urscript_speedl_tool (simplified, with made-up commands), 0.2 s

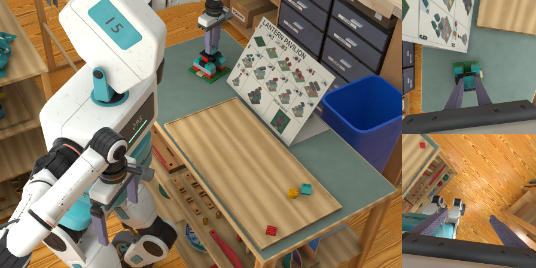R -170 1083 793, 0 100 0, -42 0 -91, 128. L 80 1281 1776, 0 100 1, -68 0 -73, 30. Base. Camera 2146, 2 70 71, 100 -3 0

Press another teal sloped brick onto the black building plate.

right: speedl(in_tool([0.000, 0.000, 0.000, 0.00, 0.00, 0.00]), a=5)
right: rq_move(0)
left: speedl(in_tool([-0.003, 0.000, -0.001, 0.00, 0.00, 0.00]), a=5)
left: rq_move(255)
set_base([0.000, 0.000, 0.00])
